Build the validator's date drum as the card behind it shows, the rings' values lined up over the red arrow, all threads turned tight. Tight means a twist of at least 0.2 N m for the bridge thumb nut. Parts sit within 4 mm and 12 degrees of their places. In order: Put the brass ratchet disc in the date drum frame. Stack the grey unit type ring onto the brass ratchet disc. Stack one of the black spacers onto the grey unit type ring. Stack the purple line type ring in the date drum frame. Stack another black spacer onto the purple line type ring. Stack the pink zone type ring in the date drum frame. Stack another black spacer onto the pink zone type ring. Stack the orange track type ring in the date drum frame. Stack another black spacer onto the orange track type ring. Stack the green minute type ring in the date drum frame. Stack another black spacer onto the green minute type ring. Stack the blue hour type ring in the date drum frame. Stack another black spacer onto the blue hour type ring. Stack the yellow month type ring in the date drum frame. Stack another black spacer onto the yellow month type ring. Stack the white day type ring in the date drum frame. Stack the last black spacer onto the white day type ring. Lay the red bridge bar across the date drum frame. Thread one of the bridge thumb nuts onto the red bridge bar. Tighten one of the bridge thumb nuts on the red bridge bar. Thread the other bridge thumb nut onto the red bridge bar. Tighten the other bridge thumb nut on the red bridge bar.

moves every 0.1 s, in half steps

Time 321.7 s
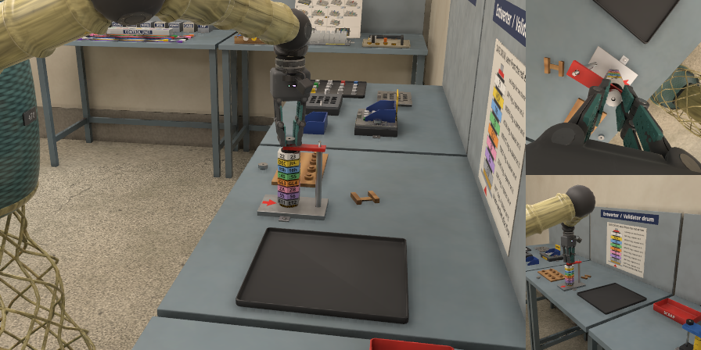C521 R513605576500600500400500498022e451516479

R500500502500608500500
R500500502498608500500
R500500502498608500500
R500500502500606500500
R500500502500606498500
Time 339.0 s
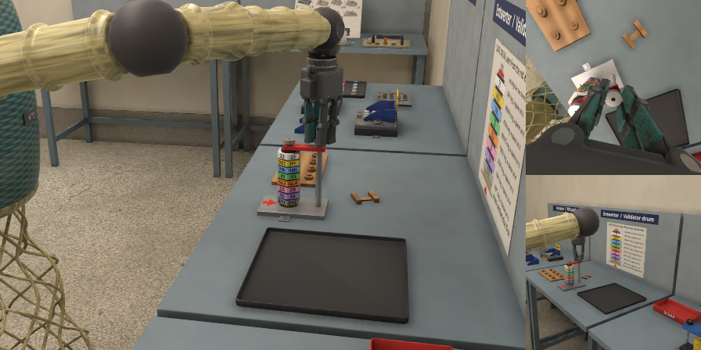C521 R530604573500600500563500422024e457537479

hold
hold
R500504500500532500500
R500504500500568500500
R500504498500590500500
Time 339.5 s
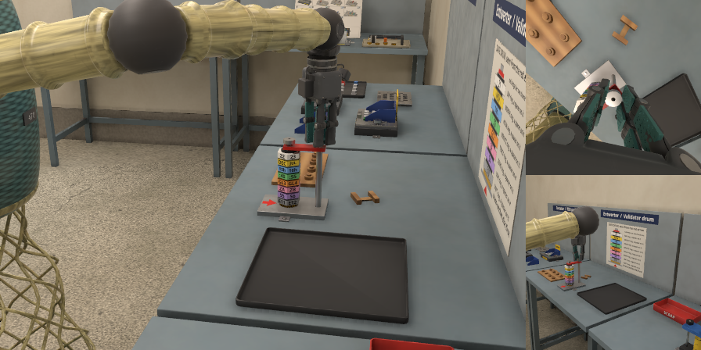C521 R530604573500600500535500406024e457536479

R500504498500600500500
R500504498500602500500
R500504500500604500500
R500504500500604500500
R500504500500604500500
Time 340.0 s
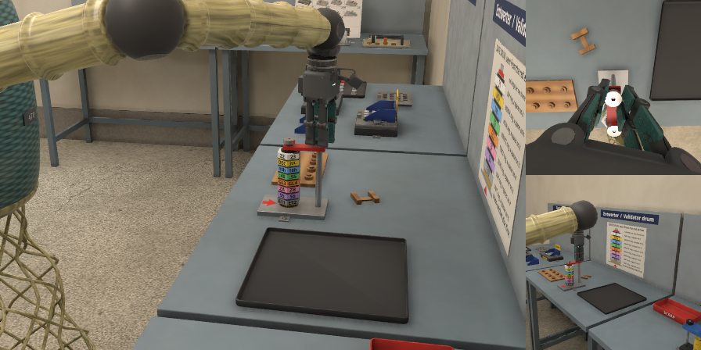C521 R530604573500600500443500418024e456530481

R500504500500604500500
R500504500500604500500
R500504500500604500500
R500504500500604500500
R500502500500604500500
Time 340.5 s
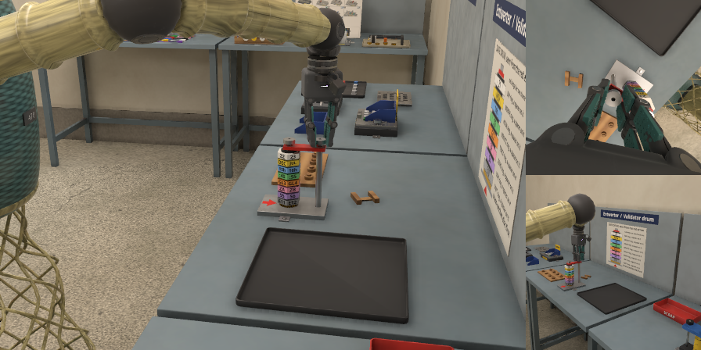C521 R530604573500600500400500500024e455525483

R500502500500604500500
R500502500498606500500
R500502500498606500500
R500504500498608498500
R500504500498608498500
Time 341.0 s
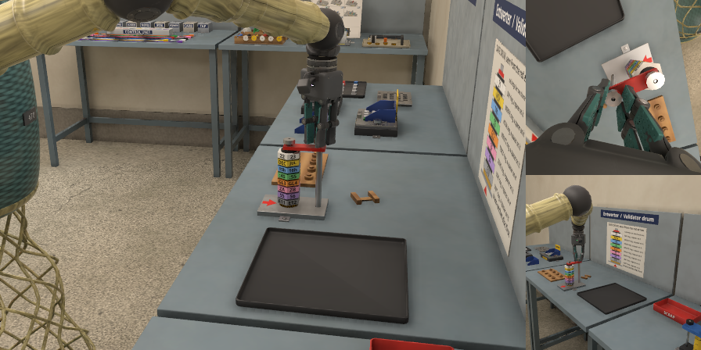C521 R530604573500600500446500584024e453517486

R500504500500608500500
R500504500500608500500
R500504500498608500500
R500504500498606500500
R500504500498606500500
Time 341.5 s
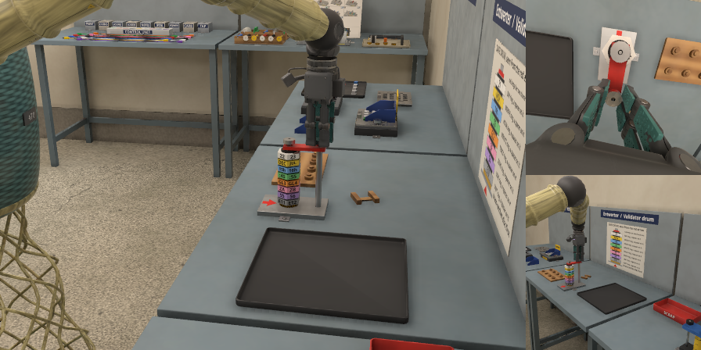C521 R530604573500600501543499590024e451508491

R500504500498608500500
R500504498498610500500
R500504498498610500500
R500504498498606500500
R500504498498592500500
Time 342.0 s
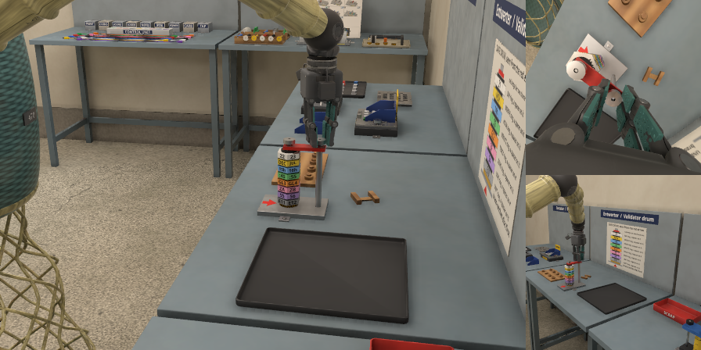C521 R530604573500600500599500513024e448499500

R500504498498568500500e489474534
R500504498498534500500
hold
hold
R500504498500500500510
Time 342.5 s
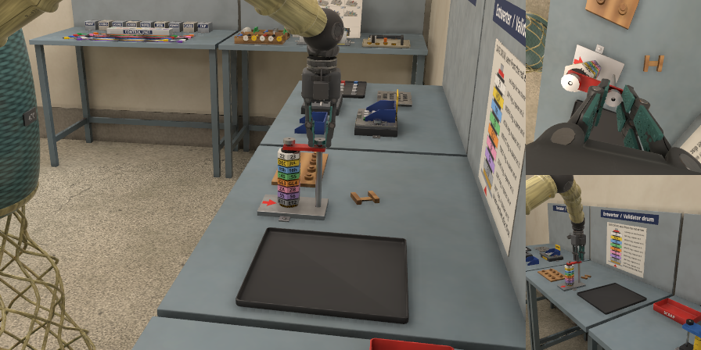C521 R530604573500600500599500489024e446496504

hold
hold
hold
R500500502500494500500
R498498502500468500500
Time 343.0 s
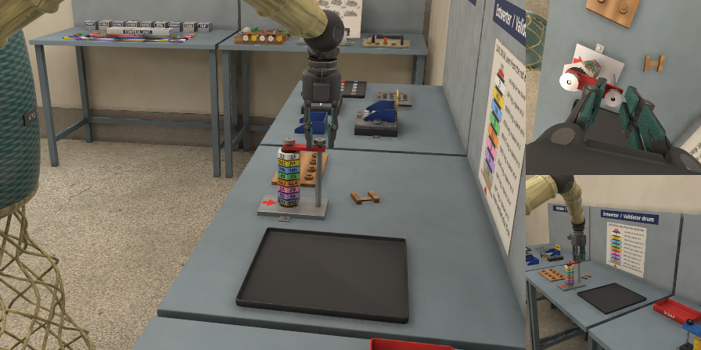C521 R530605573500600500600500491034e447496504

R498498500500436500500
R500500498500410500500
R500500500500396500500
R500500502500392500500
R500498502500392500500
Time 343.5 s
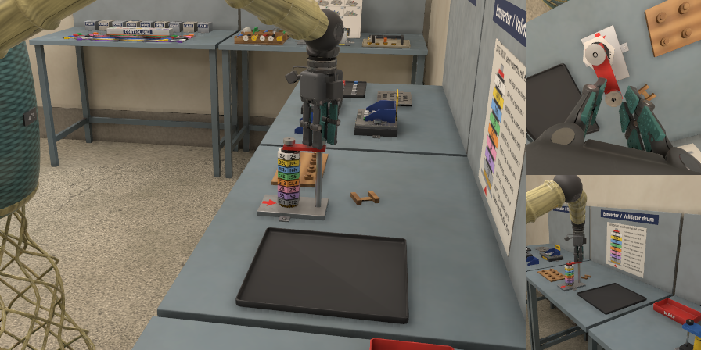C521 R530604573500600500575500567034e450504495

R500498500500392500500
R500500500500392500500
R500500500500394500500
R498500502500394500500
R500498502500392500500
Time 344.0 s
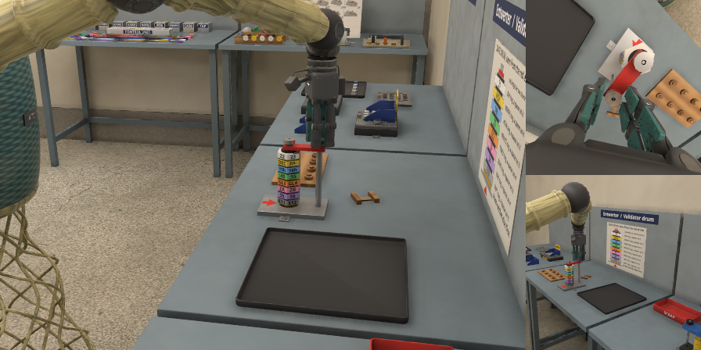C521 R530604573500600500483500599034e453514488

R500500500500392500500
R500500500500394500500
R498500500500394500500
R500500500500392500500
R500500500498394500500
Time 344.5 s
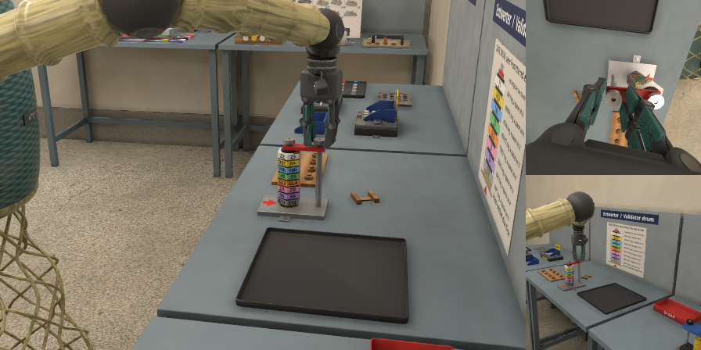C521 R530604573500600500404500528034e455523483

R500500502500396500500
R498500502500396502500
R500500500500398500500
R500498500500398500500
R500500500500398500500
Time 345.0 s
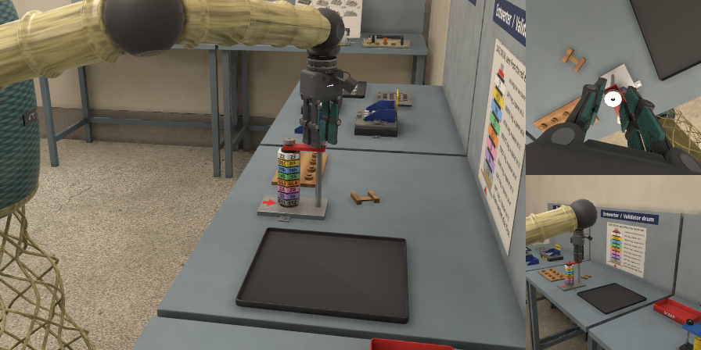C521 R530604573500600500422500437034e456529481

R500500500500398500500
R498500500500398500500
R500500502500398500500
R500498502500396500500
R500500502498396500500
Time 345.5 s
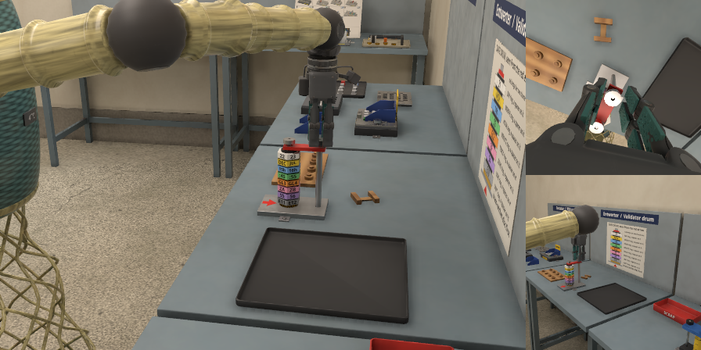C521 R530604573500600500508500400034e457534479

R500500500500402500500
R498498500500410500500
R498498500500430500479
R500500502500462500500
hold
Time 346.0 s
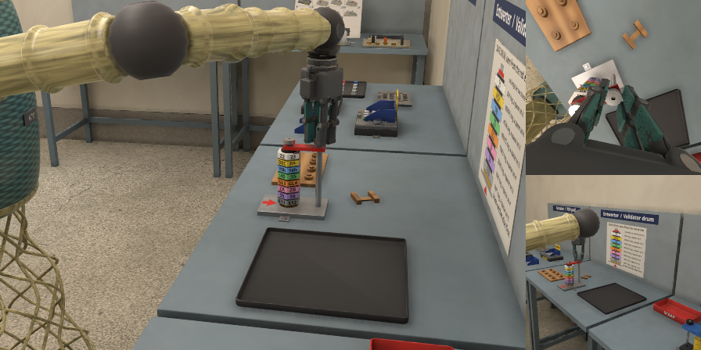C521 R530604573500600500564500423024e457538479

hold
hold
hold
R500500500500534500500
R500500500500570500500
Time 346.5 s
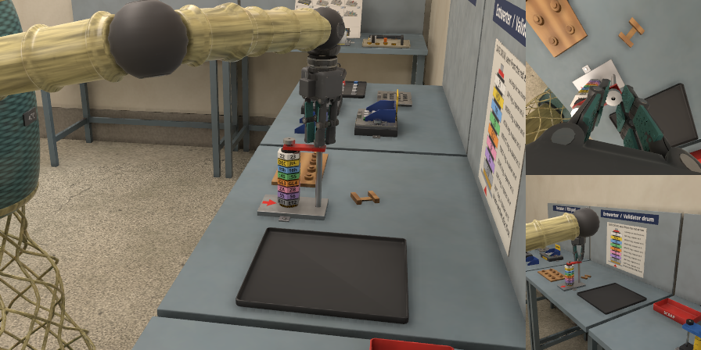C521 R530604573500600500549500413022e457537479

R500500500500590500500
R500500500500598500500
R500500500500602500500
R500500500500602500500
R500500500500602500500
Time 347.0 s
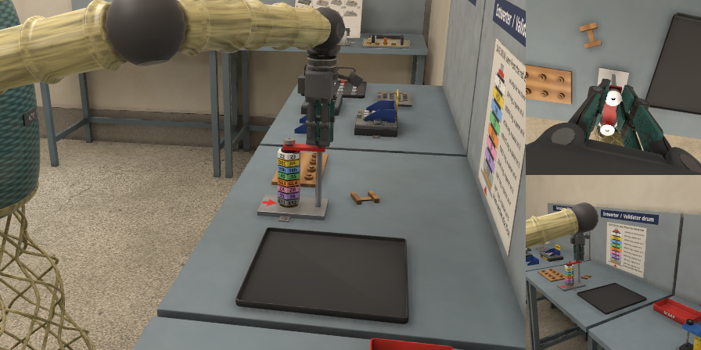C521 R530604573500600500460500408022e457532480

R500502500500602500500
R500502500498604500500
R500502500498604500500
R500502500500602500500
R500502500500602500500
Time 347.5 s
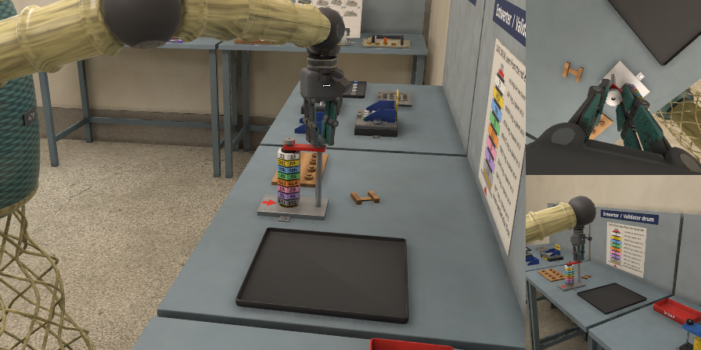C521 R530604573500600500404500472022e455526482

R500502500500602500500
R500502500500604500500
R500502500498606500500
R500502500498606500500
R500502500500608500500
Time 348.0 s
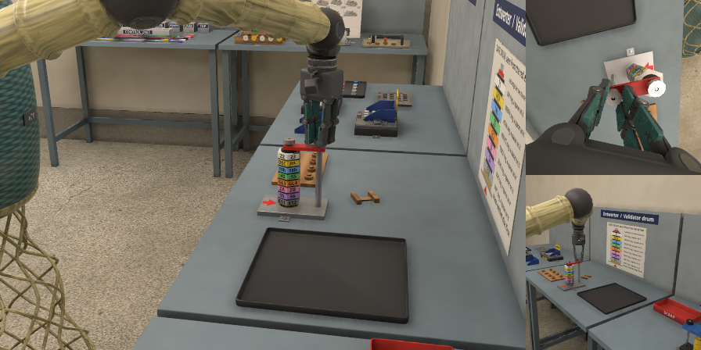C521 R530604573500600500430499572022e454519485

R500502500500608500500
R500502500498608500500
R500502500498608500500
R500502500498606500500
R500502500498606500500
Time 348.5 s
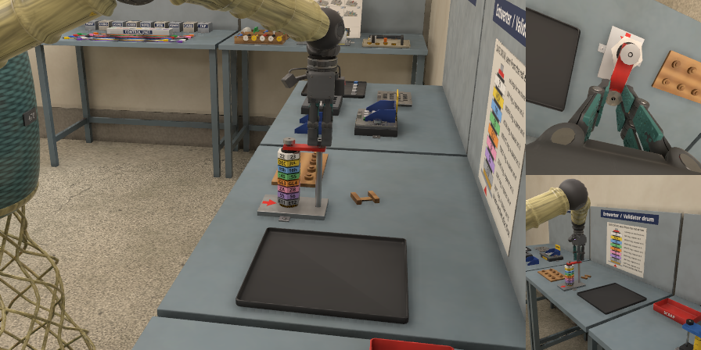C521 R530604573500600501524500597022e452511490

R500502500498608500500
R500502500498608500500
R500502500498608500500
R500502500498610500500
R500502500498606500500e485458540
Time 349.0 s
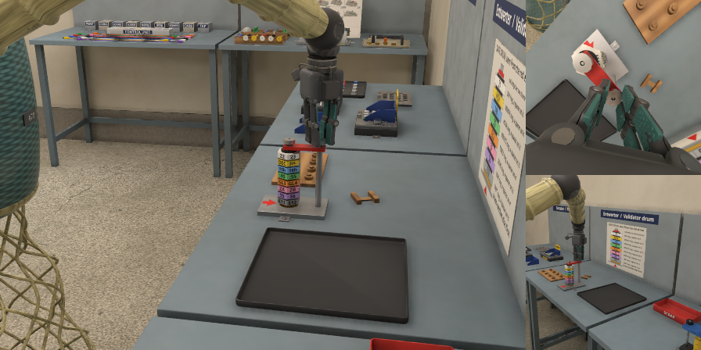C521 R530604573500600501595500531022e449502497

R500502498498594500500
R500502498498570500500
R500502498498534500500
hold
hold
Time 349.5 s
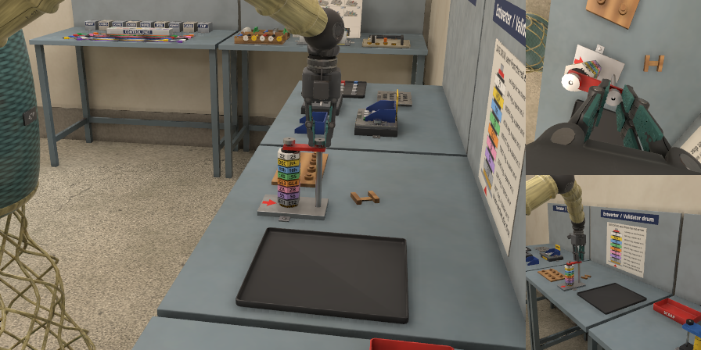C521 R530604573500600500599500490022e447496503

R500502498500498500512
hold
hold
hold
R498498504498496500500
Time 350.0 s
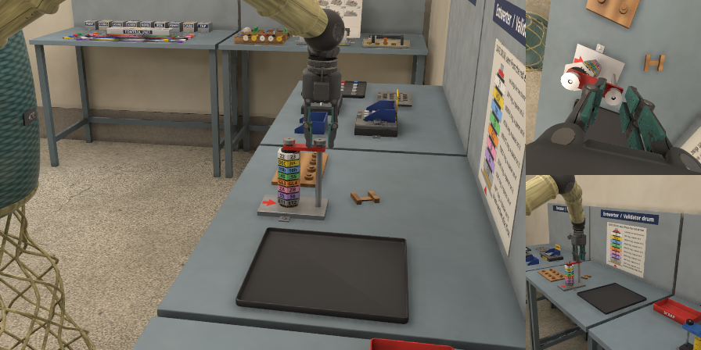C521 R530604573500600500600500490034e447496503

R500498502500470500500
R500500500500438500500
R500500498500412500500
R500500500500396500500
R500500502500390500500
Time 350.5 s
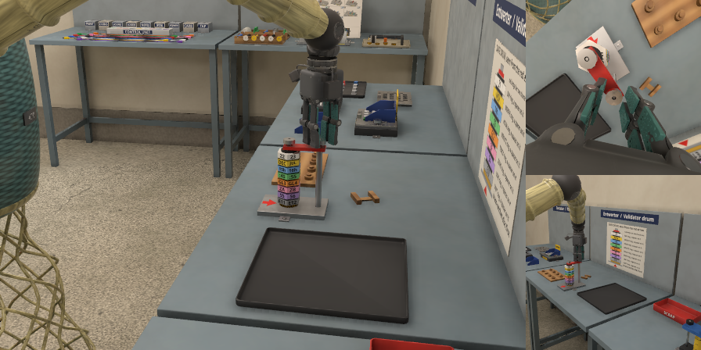C521 R530604573500600500581500559034e449502497

R498500502500390500500
R500500500500392500500
R500500500500394502500
R500500500500394502500
R500500502500392500500
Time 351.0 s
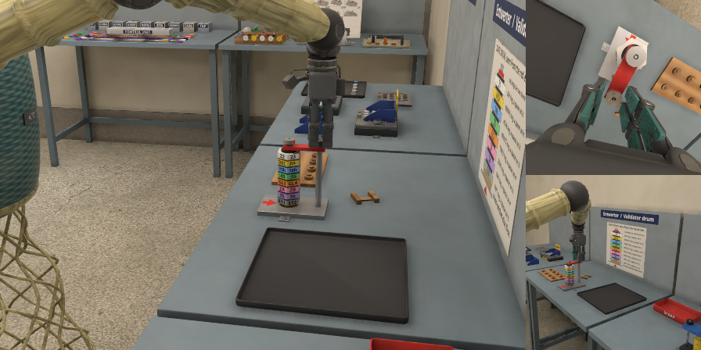C521 R530604573500600500493500600034e452513489

R500500500500392500500
R498500500500394500500
R498500502500394500500
R500500502500394500500
R500500500500396502500
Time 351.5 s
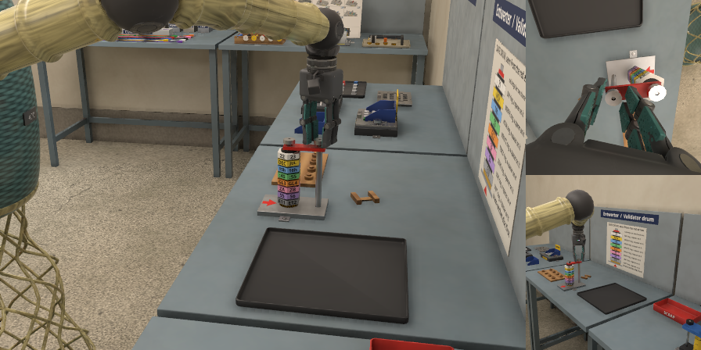C521 R530604573500600500412500548034e454521484

R500500500500398502500
R500500500500398500500
R498500502500398500500
R500500500500396500500
R500500500500396500500
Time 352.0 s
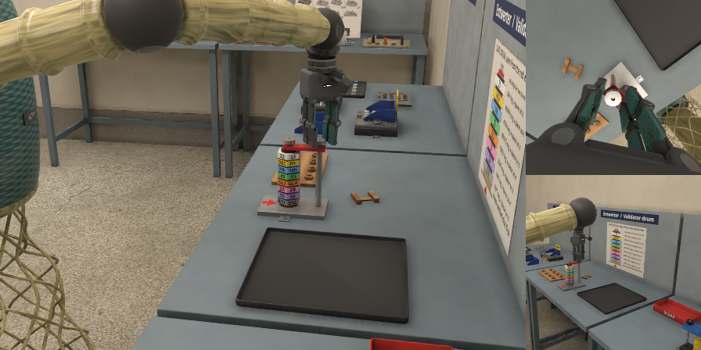C521 R530604573500600500411500455034e456528481

R500500500500398500500
R500500500500398500500
R500500502500398500500
R500500502500398500500
R498500502500398500500
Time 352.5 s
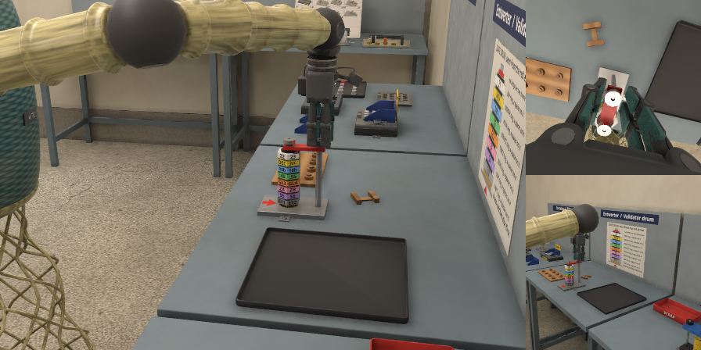C521 R530604573500600501486501401034e457533479

R498500500498398500500
R500500500498400500500
R500498502500408500500
R500500500500426500479
R500500500500460500500
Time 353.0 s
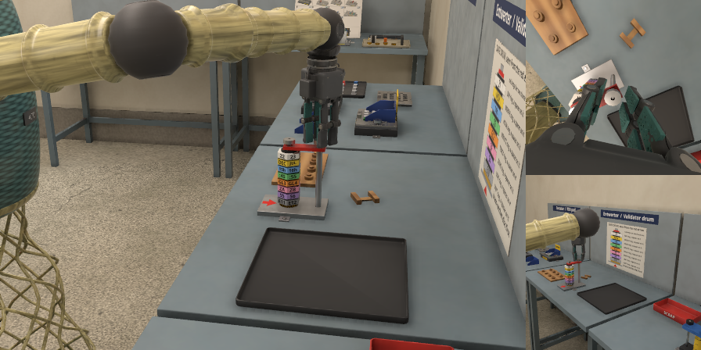C521 R530604573500600500562500421028e457537478

hold
hold
R500500500500500500500
hold
hold
R500500500500534500500
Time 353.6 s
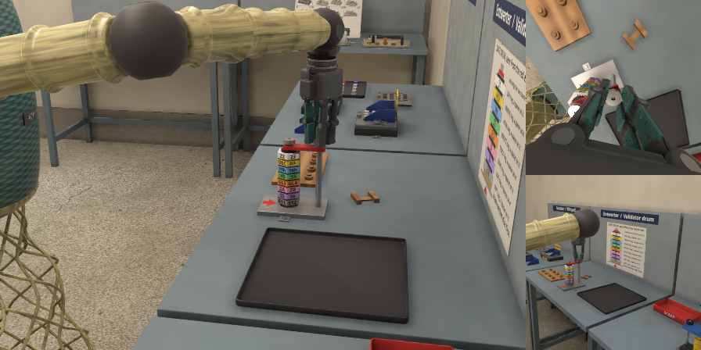C521 R530604573500600500561500421022e457538478

R500500500500570500500
R500500500500588500500
R500500500500598500500
R500500500500602500500
R500500500500602500500
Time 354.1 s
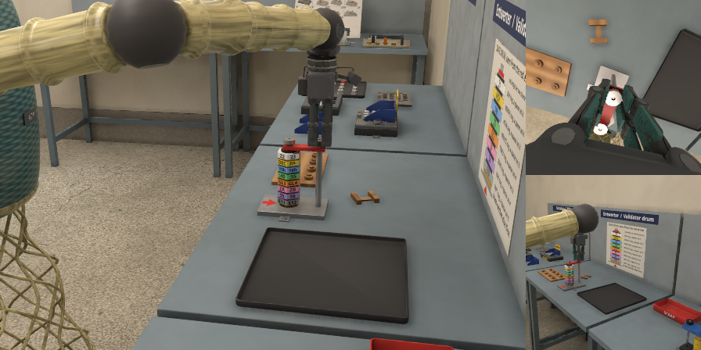C521 R530604573500600500479500402022e457533480

R500500500500602500500
R500500500500604500500
R500500500500604500500
R500500500500602500500
R500500500500602500500
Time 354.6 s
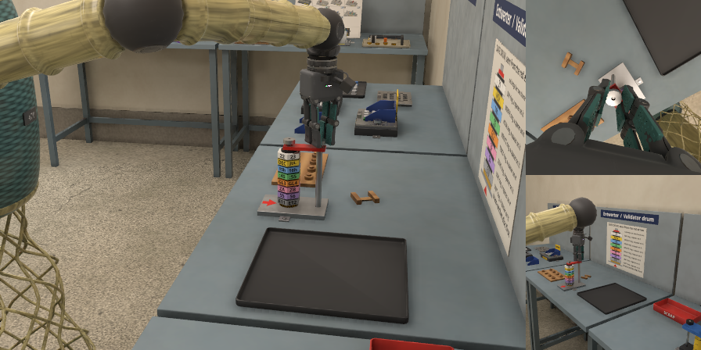C521 R530604573500600500407500462022e456528481

R500500500500602500500
R500500500500604500500
R500500500500604500500
R500500500500604500500
R500500500500602500500
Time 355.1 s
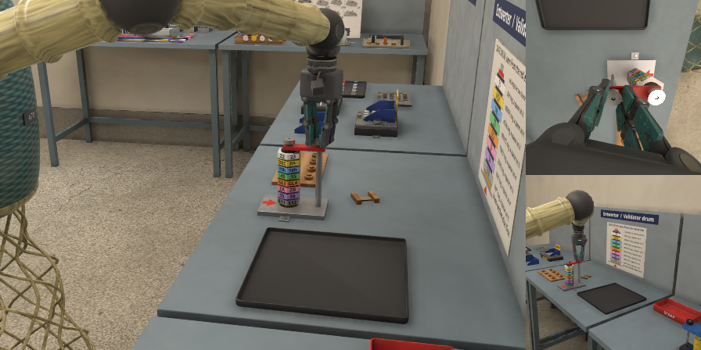C521 R530604573500600500417500555022e454521484

R500500500500604500500
R500500500500608500500
R500500500498608500500
R500500500498606500500
R500500500498606500500
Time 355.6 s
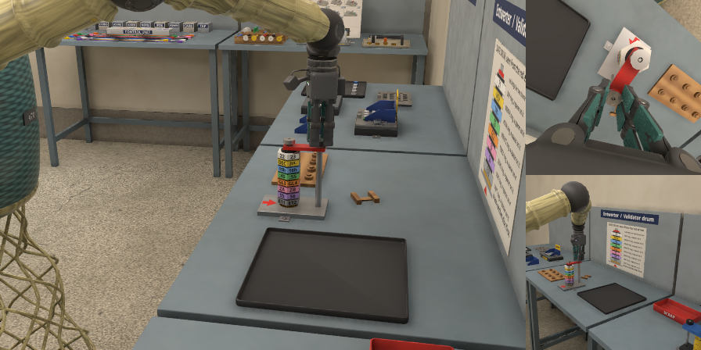C521 R530604573500600500501500600022e453513488

R500502500498608500500
R500502500498608500500
R500502500498608500500
R500502500498608500500
R500502500498610500500
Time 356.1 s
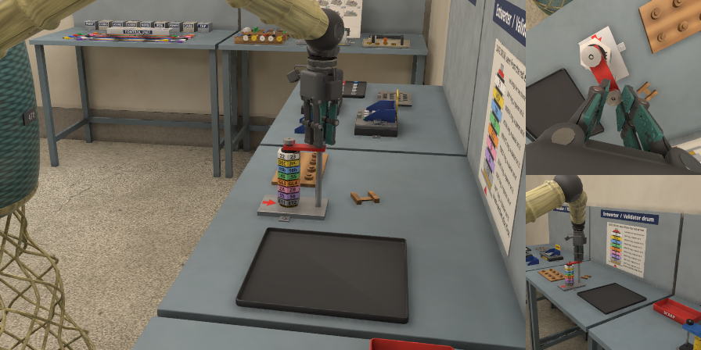C521 R530604573500600501580500560022e450504495

R500502500498606500500
R500502500498594500500
R500502498498572500500
R500502498498538500500
hold
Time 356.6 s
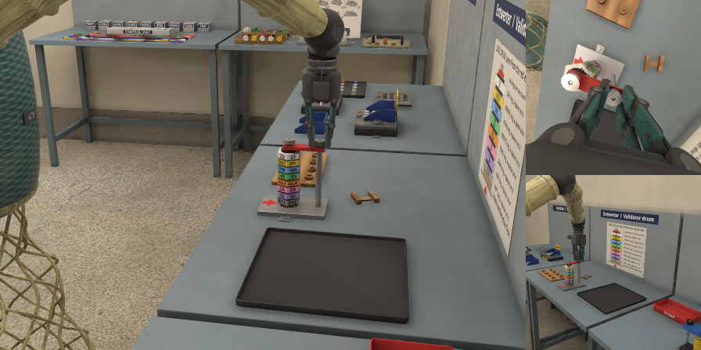C521 R530604573500600500599500490022e447497502

hold
R500502500500500500512
hold
R500500500
hold
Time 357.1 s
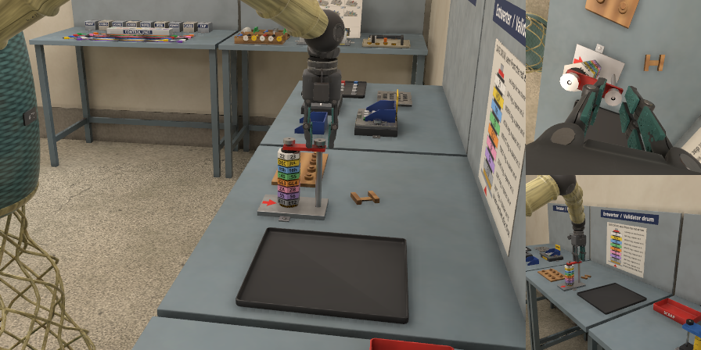C521 R530605573500600500599500489034e447498502

R498498502500496500500
R498498500500472500500
R500500500500440500500
R500500500500412500500
R500500500500396500500
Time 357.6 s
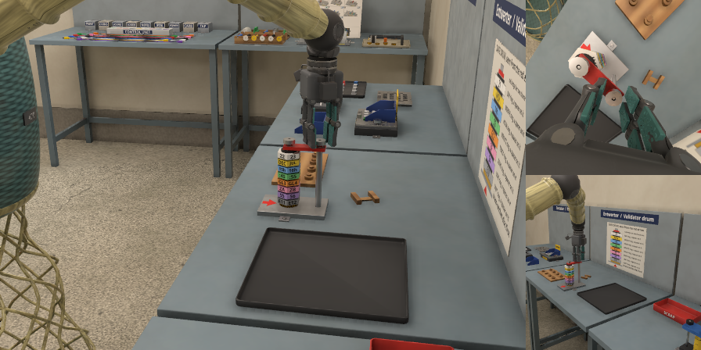C521 R530604573500600500592500539034e449501498

R500500500500392500500
R500500500500392500500
R500500502500392500500
R500500500500392500500
R500500500500394500500
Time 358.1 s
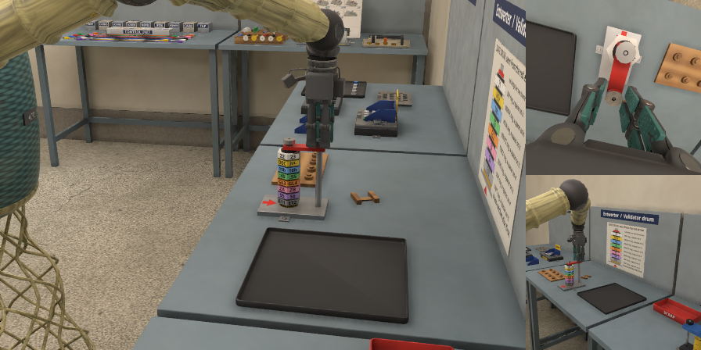C521 R530604573500600500515500599034e452512489

R500500500500394500500
R500500500500392500500
R500500502500392500500
R498500502500394502500
R500500500500394502500
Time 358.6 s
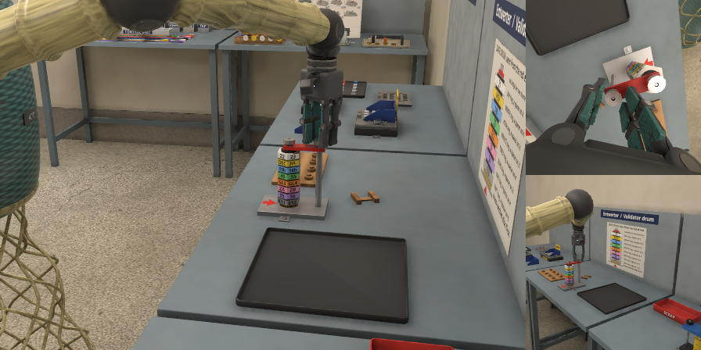C521 R530604573500600500424500565034e454520485

R500500500500396500500
R500500502500398500500
R498500500500398500500
R500500500500398500500
R500500500500398500500
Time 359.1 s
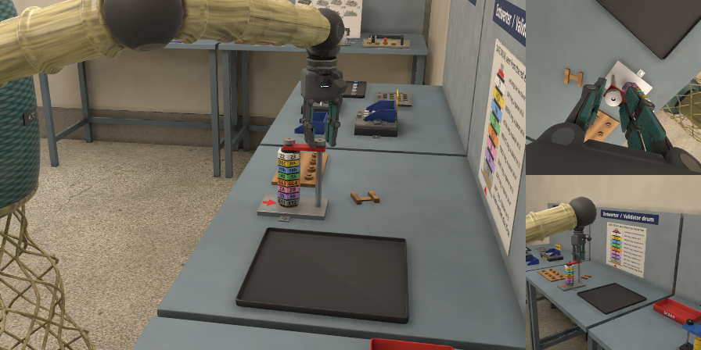C521 R530604573500600500403500475034e456527481

R500500500500398500500
R500498502500396500500
R498500502500396500500
R498500500500398500500
R500500500500398500500
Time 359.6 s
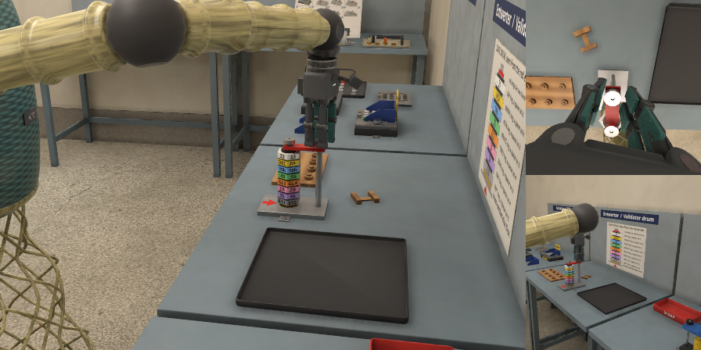C521 R530604573500600500466500406034e457533479

R500500502500398500500
R500502502498398500500
R500500500498400500500
R500498500500408500500
R500500500500422500479
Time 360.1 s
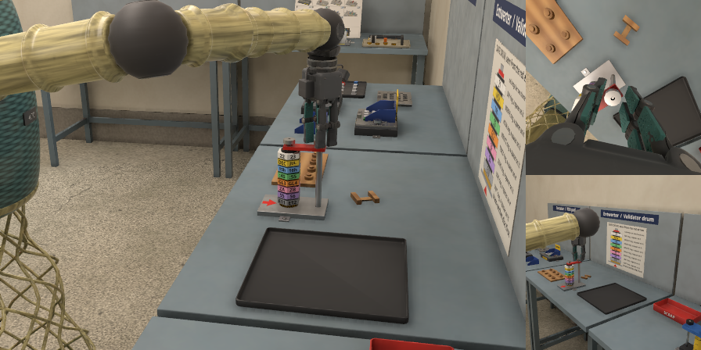C521 R530604573500600500553500415034e457537479

R498500500500456500500
R498500502500486500500
hold
hold
hold
R500500500500534500500
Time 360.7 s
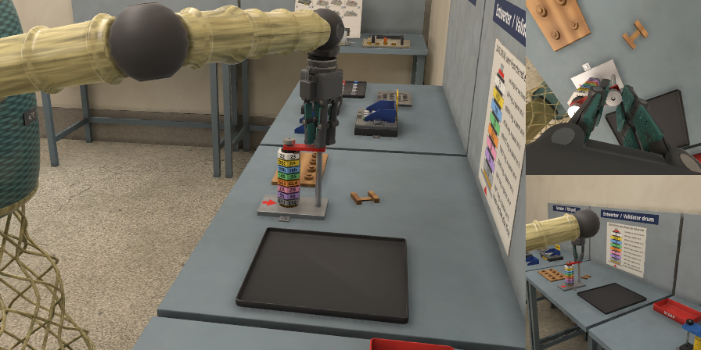C521 R530604573500600500563500423022e457538478

R500500500500568500500
R500500500500588500500
R500500500500598500500
R500500500500602500500
R500500500500604500500
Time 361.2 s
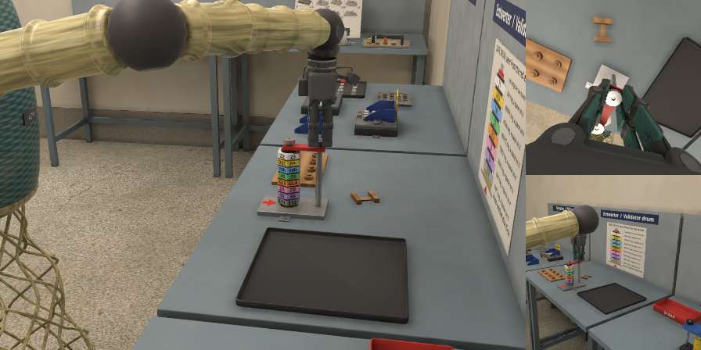C521 R530604573500600500488500401022e457534479

R500500500500604500500
R500500500500602500500
R500500500500602500500
R500500500500604500500
R500500500500604500500
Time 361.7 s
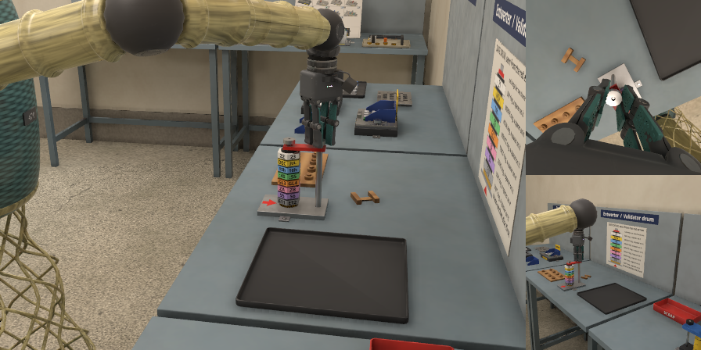C521 R530604573500600500411500454022e456528481

R500500500500602500500
R500500500500602500500
R500500500500602500500
R500500500500602500500
R500500500500604500500
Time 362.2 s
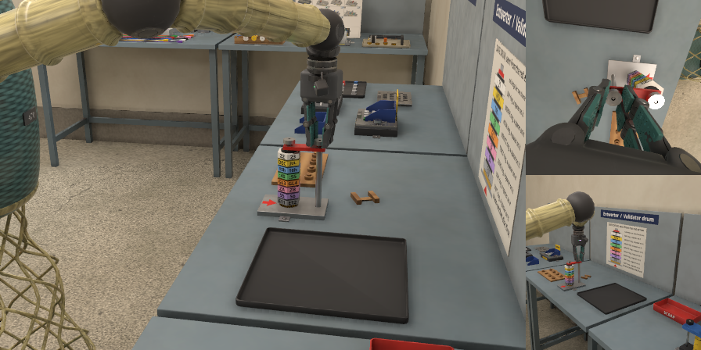C521 R530604573500600500411500546022e455522484

R500500500500606500500
R500500500500606500500
R500500500500606500500
R500500500498608500500
R500500500498608500500
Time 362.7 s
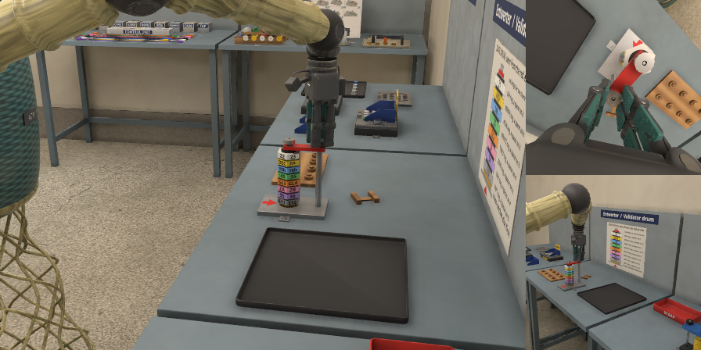C521 R530604573500600501481499598022e453514488

R500500500498608500500
R500500500498608500500
R500500500498608500500
R500500500498608500500
R500500500498610500500
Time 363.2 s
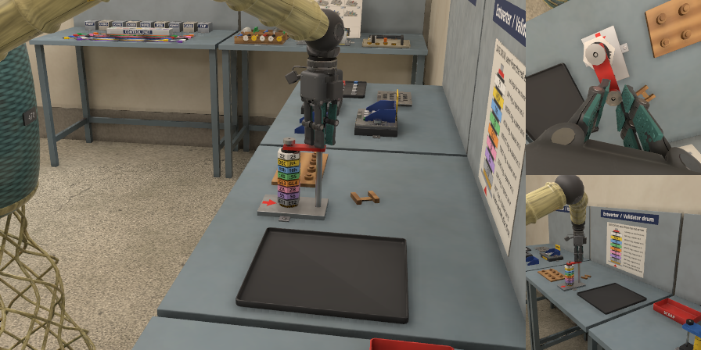C521 R530604573500600501580500560022e450505494

R500500500498606500500
R500500500498594500500
R500500500498572500500
R500500498498538500500
hold
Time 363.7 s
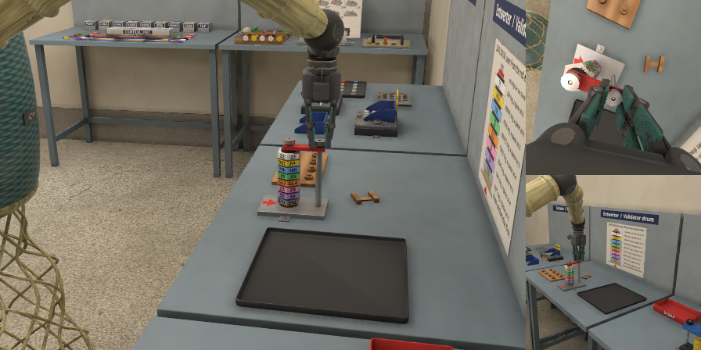C521 R530604573500600500600500490022e448498501

hold
R500500500500498500512
hold
hold
R500500500498500500500
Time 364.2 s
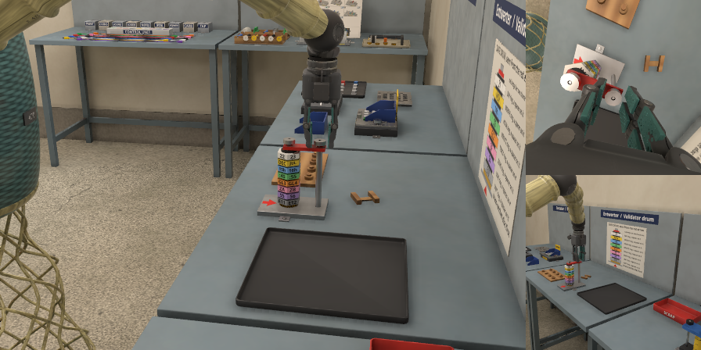C521 R530605573500600500600500490034e448498501

R498500500498498500500
R498500500500468500500
R500500500500430500500
R500500500500406500500
R500500500500394500500
